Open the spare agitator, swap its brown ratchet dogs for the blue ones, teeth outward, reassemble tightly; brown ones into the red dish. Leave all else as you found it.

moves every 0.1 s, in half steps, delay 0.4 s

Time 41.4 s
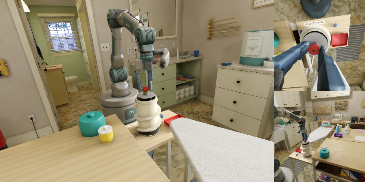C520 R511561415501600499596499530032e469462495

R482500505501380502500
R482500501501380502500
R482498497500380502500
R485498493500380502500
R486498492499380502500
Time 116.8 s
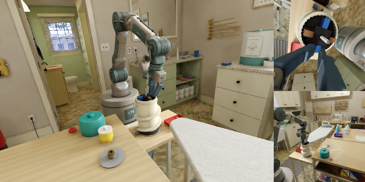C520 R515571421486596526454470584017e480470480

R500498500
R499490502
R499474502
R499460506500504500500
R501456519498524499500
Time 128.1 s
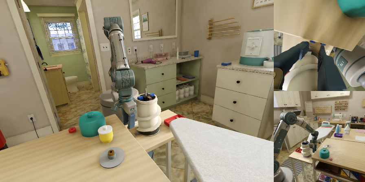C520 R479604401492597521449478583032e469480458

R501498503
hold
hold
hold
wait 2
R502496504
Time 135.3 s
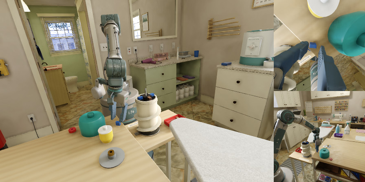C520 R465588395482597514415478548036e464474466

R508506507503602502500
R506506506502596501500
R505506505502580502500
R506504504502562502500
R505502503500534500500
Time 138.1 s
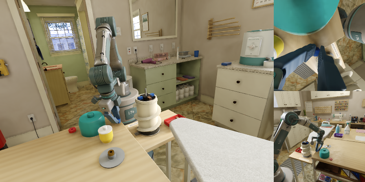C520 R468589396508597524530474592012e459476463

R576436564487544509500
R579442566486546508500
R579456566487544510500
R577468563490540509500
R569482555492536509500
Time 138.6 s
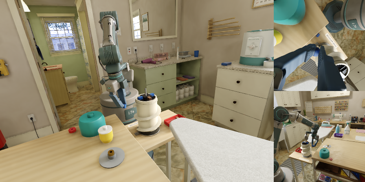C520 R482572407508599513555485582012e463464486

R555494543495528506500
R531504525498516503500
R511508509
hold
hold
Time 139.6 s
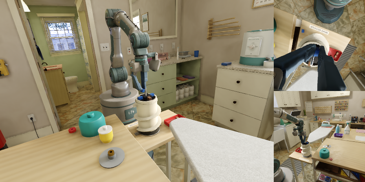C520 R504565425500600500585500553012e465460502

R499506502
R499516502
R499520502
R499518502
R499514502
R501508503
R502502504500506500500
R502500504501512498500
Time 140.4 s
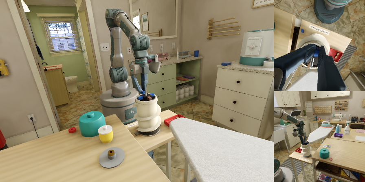C520 R504569425500600500585500553012e466461500

R503498502501514494500
R505498503504512489500
R503496504509510482500
R501498503513508475500
R501498503513506473500
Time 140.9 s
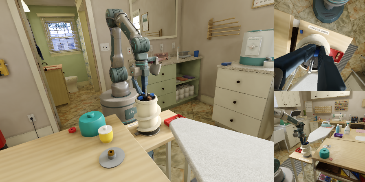C520 R505571425501600501588499548012e467461500

R501498503511502476500
R501500503507500484500
R499500502505500489500
hold
hold
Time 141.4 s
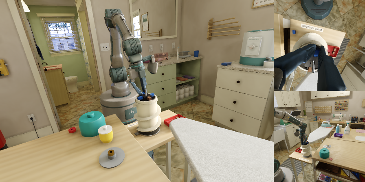C520 R505571425520598509589478540012e464461497

hold
R501498503500500500510
R501498503500500500509
hold
hold
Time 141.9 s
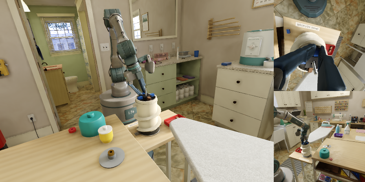C520 R505571425527596512587471540012e464461496

hold
hold
R497500501
R497496501
R497482501
R499462502
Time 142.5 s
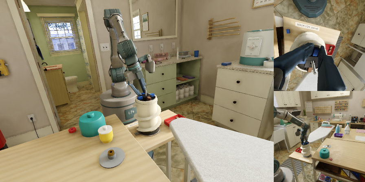C520 R506570425527596512587471540020e464461496

R503446497
R508440486
R516446470499498502500
R521458459
R524478452499498502500
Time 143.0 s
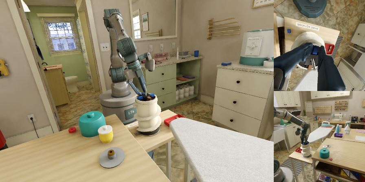C520 R505565425527596512587471540021e463461499

R526498448499496502500
R524516454498496504500
R519530460
R513536473497498501500
R509538487
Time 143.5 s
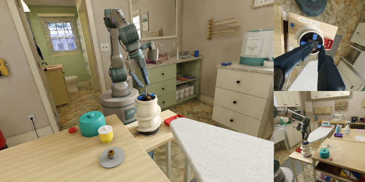C520 R511555415525596512587472541021e466463491

R504526496
R502510501
R501500503
hold
hold
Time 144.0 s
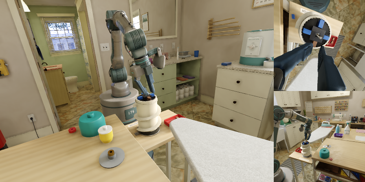C520 R515564406523597512586474543021e470467482

hold
R496506503500504500500
R496514503500508500500
R497522501500508500500
R497524501
R497518501498502499500
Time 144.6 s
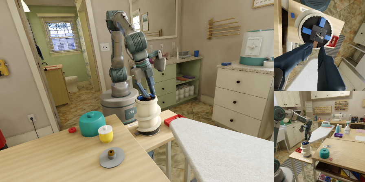C520 R515565406523597512587474542021e470467482

R497508503498502499486
R497502501
hold
R499498502
hold
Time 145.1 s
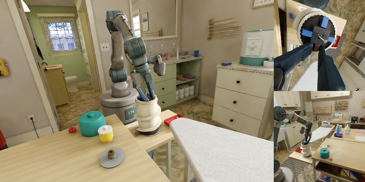C520 R514570406524597510588474539021e470467481

hold
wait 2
R499486502
R498474504
R500464504
R505464504
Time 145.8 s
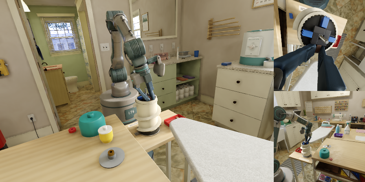C520 R514571406524597510588474539012e470467480

R519474511499498502500
R539486521
R559502530498496504500
R567518536498496504500
R571540541498496504500
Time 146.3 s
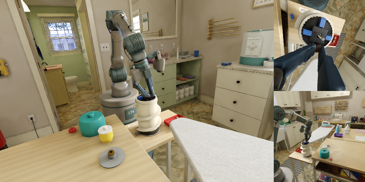C520 R515564406524597510588474539012e470466483

R573556542499496502500
R570574544499494502500
R566586543497494501500
R558596540497496501500
R547598535498496499500
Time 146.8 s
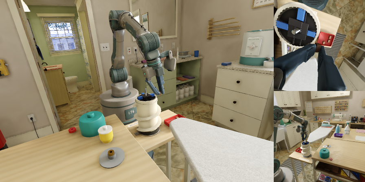C520 R533572416519598510588478542012e477467484

R534596529501496498500
R521590520501496498500
R510576510
R502560505
R498532503
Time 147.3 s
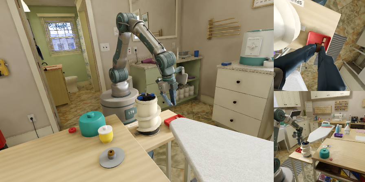C520 R547597425517598510586480547012e490474477

hold
hold
hold
hold
R498498499
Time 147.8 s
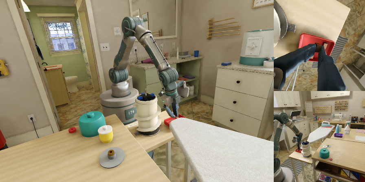C520 R549611427518598510586479547012e495479472

hold
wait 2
R500504500
R500510500
R500522500
R499528502
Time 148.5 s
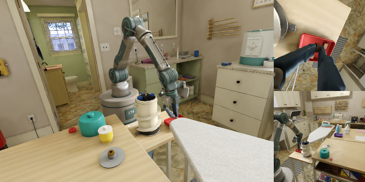C520 R549611426518598510586480547012e495479472

R499530502
R499524502
R499516502
R499508502
hold
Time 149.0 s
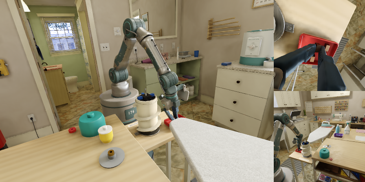C520 R549617426518598510586480547012e497482469

hold
R499498502
hold
hold
hold
R499498502500500500510
R499498502500500500509
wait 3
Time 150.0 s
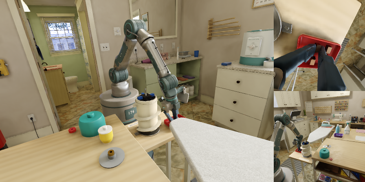C520 R549619426518598510586480547012e498483468

R500494500
R500486500
R499466502
R499444502
R499422502
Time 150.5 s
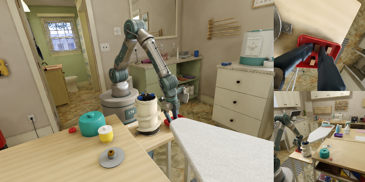C520 R549619426518598510586480547021e498483468

R495408504499498502512
R484396509496490507500
R471390516493482512500
R457388518489474514500
R442390520488468516500
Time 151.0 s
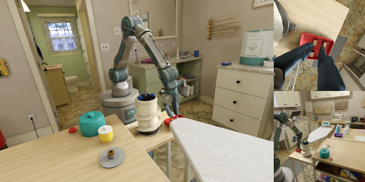C520 R549603426518598510585480548021e492476476

R427398519487464518500
R416408514486460517500
R406422510485456513500
R396440505485454511500
R392460500488452507500
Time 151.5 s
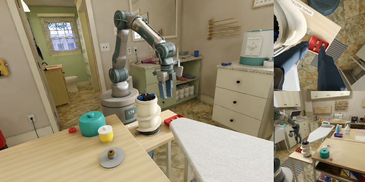C520 R536574431504600502573496569033e479464493

R388480491492452505500
R387504482495450503500
R391526476498450501500
R397546471501450502500
R406564468504452501500
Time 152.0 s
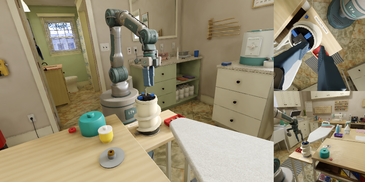C520 R509560431499599489538510592033e462459511

R418582467508452501500
R431592466510452504500
R450602469512452505500
R466604472513456506500
R479602476513460507500
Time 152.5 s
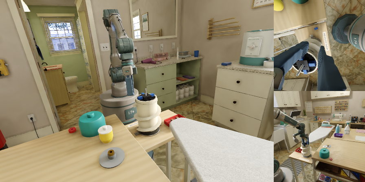C520 R481576421504600493489507599033e460459506

R488592479511464506500
R493576486508472506500
R495554488504480504500
R497526496
hold
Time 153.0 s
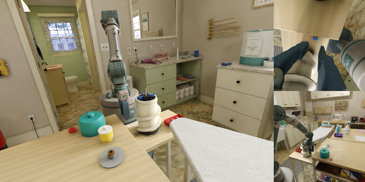C520 R475601415500600506455495589033e463468477

hold
hold
hold
hold
R501498503
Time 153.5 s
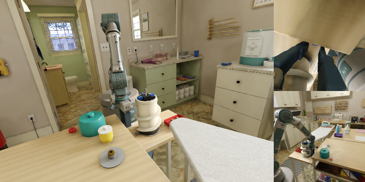C520 R474608413498600508448492585033e465472470

hold
R502498504
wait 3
R499506502
R499518502
R501534503
R501542503
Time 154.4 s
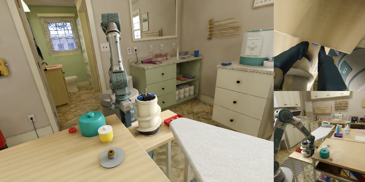C520 R474608413498600508448492585033e465472470

R501542503
R501534503
R501520503
R501508503500500500483
R500500500
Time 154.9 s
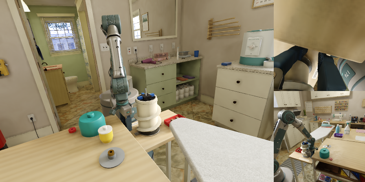C520 R474617413498600508448492585033e466476463

hold
hold
hold
hold
hold
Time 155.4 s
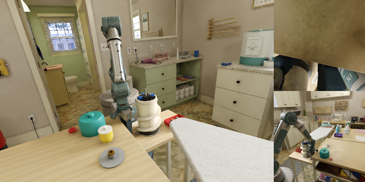C520 R474621413498600508448492585024e466478461

R501496503500500500490
hold
hold
hold
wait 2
R499486502
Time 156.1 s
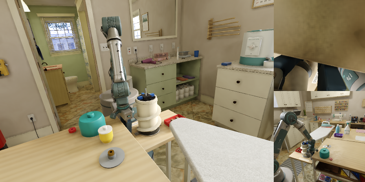C520 R474621413498600508448492585023e466478461

R499472502
R501454503
R501440503
R501428503
R499424502500498500500
R499426497500484500500
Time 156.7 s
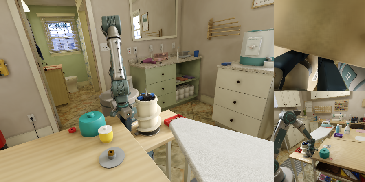C520 R474615413498600508448492585023e466475465

R499432490500470500500
R489448481502458501500
R478464470502448501500
R466480463500444500500
R460490461498446501500
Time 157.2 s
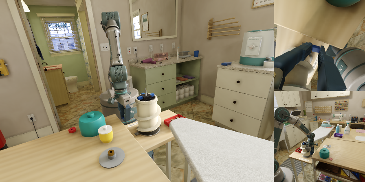C520 R474597412497600507438493578023e464468477

R461502466498452501500
R468508472498460501500
R480512485498478501500
R494514496
R501512502500498500500
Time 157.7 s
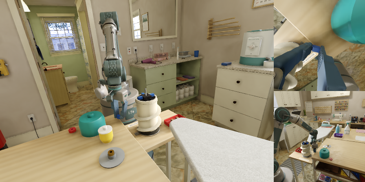C520 R466592402494600505409492541023e461470474

R501508504
hold
hold
R501500502500502500510
hold
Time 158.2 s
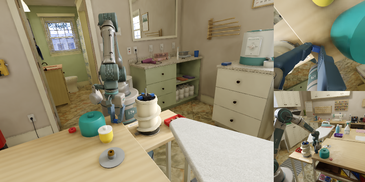C520 R463596400493600505405492531023e461471471

R501500502500500500500
hold
R499496504
R497492505
R495488504
R497482503
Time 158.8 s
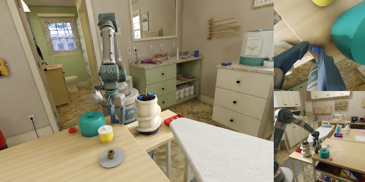C520 R463596400493600505405492531033e461471470

R499474503
R501470502
R501470502500504500503
R503476503501526502500
R505480502502550506500
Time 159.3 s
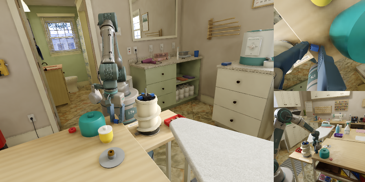C520 R463593400493600505405492531033e460470472

R508488503504572509500
R511494503505588509500
R514498505509600508500
R514500505510606507500
R514502504510602506500
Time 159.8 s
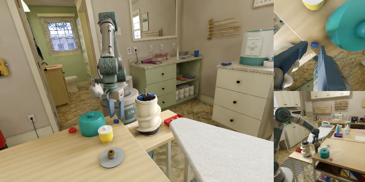C520 R464588400492599507417489554036e461470473

R513502505509596503500
R512502504510582502500
R510502502508564500500
R506502501504536499500
hold
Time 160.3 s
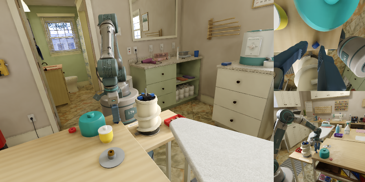C520 R467588400499598521493479597036e460474466

hold
hold
hold
R501504504499500498490
R501514502
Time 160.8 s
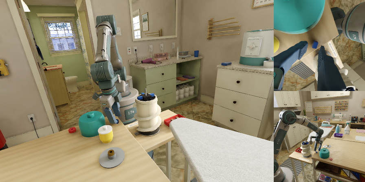C520 R469589400508597525531474592036e459475464

R501522502
R501524502
R500518500
R499508498498502501482
hold
R499498503500500500500
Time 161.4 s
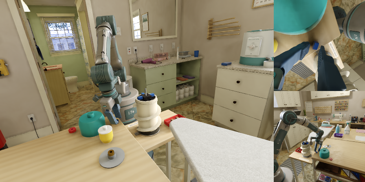C520 R469593400509596525531474591026e459476462

hold
hold
hold
R501488504
R501476504
